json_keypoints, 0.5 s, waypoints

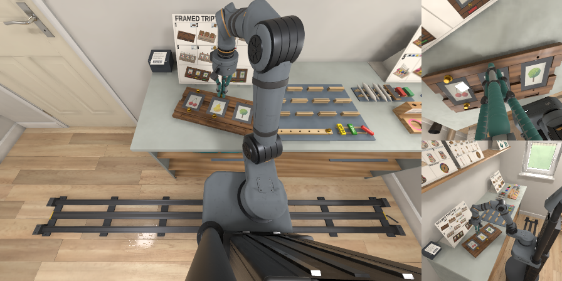R 542 130 49, 0 0 -100, 25 -97 0, 13. Base. Camera 3 170 564, 47 1 -88, 3 -100 0
{"arm": {"points": [541.8, 129.6, 168.8, 538.0, 146.2, 48.8, 546.4, 113.8, 48.8]}, "base": [0.0, 0.0, 0.000]}

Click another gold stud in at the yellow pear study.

{"arm": {"points": [542.8, 129.7, 157.1, 539.8, 143.3, 37.2, 546.7, 116.7, 37.1]}, "base": [0.0, 0.2, 0.000]}
